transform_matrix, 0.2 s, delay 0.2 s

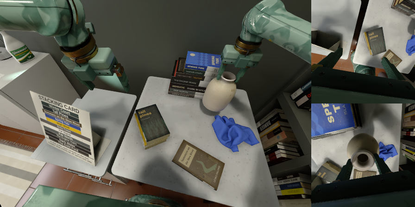R 596 -217 995, 1 0 -100, -7 -100 0, 59. L 415 198 1058, 15 -10 -98, -1 -99 10, 110. Base. Head 9 52. Camera 155 11 1333, 61 9 -78, 15 -99 0
right matrix: 0.998 -0.068 0.007 0.596 -0.068 -0.998 -0.001 -0.217 0.007 0.001 -1.000 0.995; gripper: 0.059
left matrix: 0.988 -0.006 0.152 0.415 0.009 -0.995 -0.101 0.198 0.152 0.101 -0.983 1.058; gripper: 0.110
base: 0.000 0.000 0.000
head: 0.150 0.900

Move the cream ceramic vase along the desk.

right matrix: 0.998 -0.069 0.009 0.610 -0.069 -0.998 -0.006 -0.290 0.009 0.006 -1.000 0.997; gripper: 0.048
left matrix: 0.988 -0.006 0.153 0.414 0.009 -0.995 -0.100 0.198 0.153 0.101 -0.983 1.059
